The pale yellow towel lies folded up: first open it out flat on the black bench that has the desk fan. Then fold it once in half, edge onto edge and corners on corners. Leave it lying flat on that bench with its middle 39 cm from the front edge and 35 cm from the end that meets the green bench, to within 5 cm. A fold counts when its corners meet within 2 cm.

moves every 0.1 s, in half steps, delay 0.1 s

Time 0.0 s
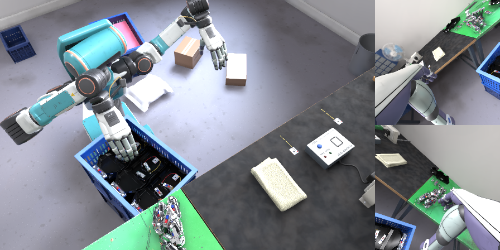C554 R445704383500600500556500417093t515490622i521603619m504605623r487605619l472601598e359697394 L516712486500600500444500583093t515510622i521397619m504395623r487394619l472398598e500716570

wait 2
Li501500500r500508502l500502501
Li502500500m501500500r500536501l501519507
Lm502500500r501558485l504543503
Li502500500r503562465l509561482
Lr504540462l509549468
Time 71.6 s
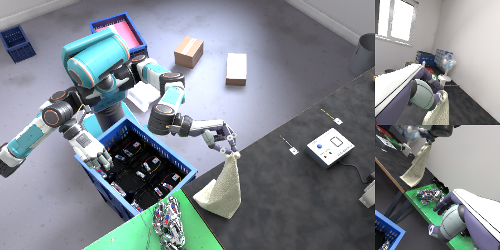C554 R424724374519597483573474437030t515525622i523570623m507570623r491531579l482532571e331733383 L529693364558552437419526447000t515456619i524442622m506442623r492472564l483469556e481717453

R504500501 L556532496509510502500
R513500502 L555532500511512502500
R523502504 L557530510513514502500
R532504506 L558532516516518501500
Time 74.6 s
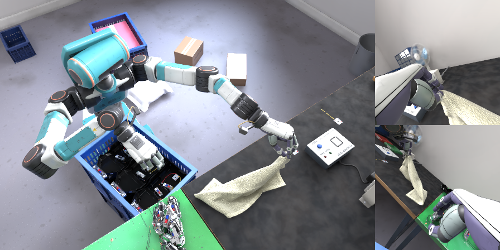C554 R466732379525596489571474435030t515525622i523570623m507570623r491531579l482532571e365731380 L579730384530584456414544524000t516457620i524442622m506443622r492472564l483469556e513735481

R520508498504506499500
R542518496506512501500
R566528496508518501500
R582536495510524500500
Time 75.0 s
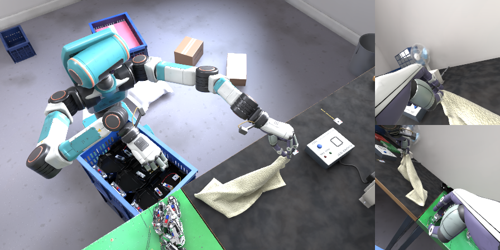C554 R473735378524597491567477429032t515524622i524571623m507571623r491531579l482532571e375731382 L579730384530584456414544524000t516457620i524442622m506443622r492472564l483469556e513735481

R588540494512526500500e586498527
R592540493512528500500
R592538493512528500500
R592540491512528500500
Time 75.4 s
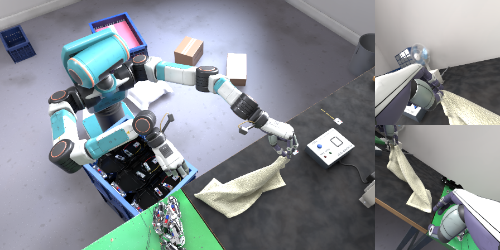C554 R493744376522597496551485415032t515524622i524571623m507571623r491531579l482532571e395732389 L579730384530584456414544524000t516457620i524442622m506443622r492472564l483469556e513735481

R586538492512526500500
R570532495510522500500e574498558
R548522497506516499500e551488546
R528508497502508498500e525488528
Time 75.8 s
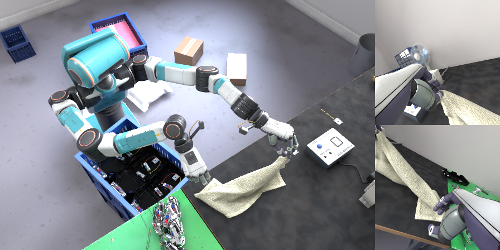C554 R510752375521598502535494407032t515524622i524571623m507571623r491531579l482532571e412731402 L579730384530584456413544524000t516457620i524442622m506443622r492472564l483469556e513735481

hold
hold
hold
hold
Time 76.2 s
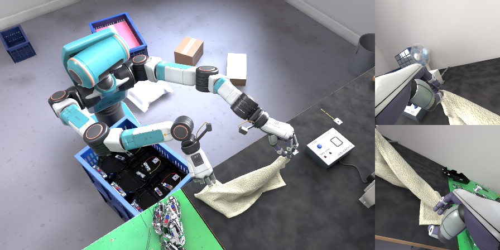C554 R512753375522598501533494406032t515524622i524571623m507571623r491531579l482532571e414731403 L579730384530584456413544524000t516457620i524442622m506443622r492472564l483469556e513735481

hold
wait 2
R510518498500498502500e512500508
R519536494499496504500e517504515
R517538495e514510510
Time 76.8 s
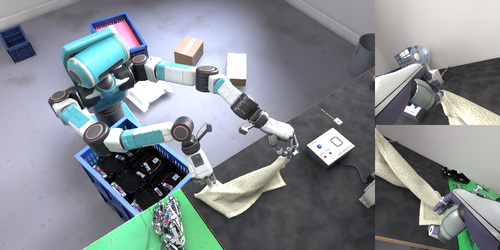C554 R514756374520598502534494406032t515524622i524571623m507571623r491531579l482532571e415731404 L579730384530584456414544524000t516457620i524442622m506443622r492472564l483469556e513735481

R510530498500498500500
R504522499
R502514500
R500506500
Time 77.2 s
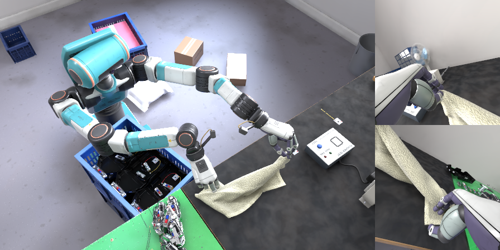C554 R516763374520598502535495407032t515524622i524571623m507571623r491531579l482532571e416734404 L579730384530584456413544524000t516457620i524442622m506443622r492472564l483469556e513735481

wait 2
Rm500501501
Rt500502500i500499500m500499500
R500500498t500504499i500499500r500500499
Rt501510498i500497500m500496499r500499497l501500498
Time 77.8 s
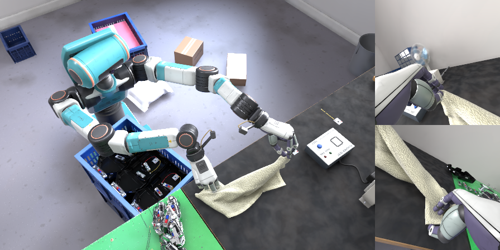C554 R516763373520598502535494407031t515524622i523571623m507570623r491531579l482532571e416734404 L579730384530584456414544524000t516457620i524442622m506443622r492472564l483469556e513735481

R500500498t502516495i499493499m499493498r500499496l502499496
R500500498t502520493i499490498m499490497r500499496
R502500498i499491498m499491497r500499496l502499496
R502500498t501509497i500494499m500493498r500499496l502499496
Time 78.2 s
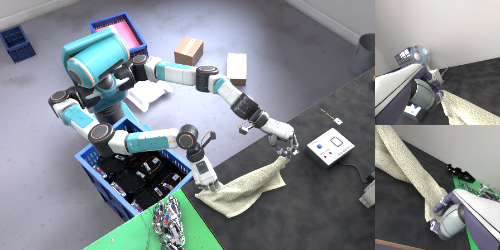C554 R516763373520598502535494407005t517542617i523562622m506563620r492530575l483531567e417734405 L579730384530584456413544524000t516457620i524442622m506443622r492472564l483469556e513735481

R502498498i500496499r500499496
R502498498m500496500r500499496l501499496
R502498498t500503500i500497500m500496500r500499496
R500498498t500504500i500497500r500499496l500500497
